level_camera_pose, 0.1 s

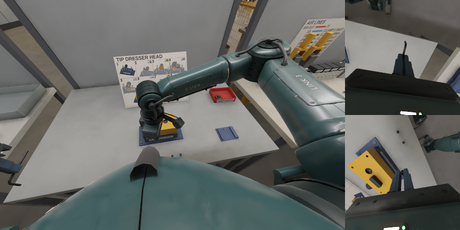R -61 402 226, -1 100 0, -14 0 -99, 9. L -459 351 94, 0 100 0, -98 0 -18, 4. Base. Head -10 50. Camera 1399, 0 77 64, 100 0 0
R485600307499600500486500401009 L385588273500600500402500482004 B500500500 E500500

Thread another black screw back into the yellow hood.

R477600319500600500478500402000 L385588273500600500402500482000
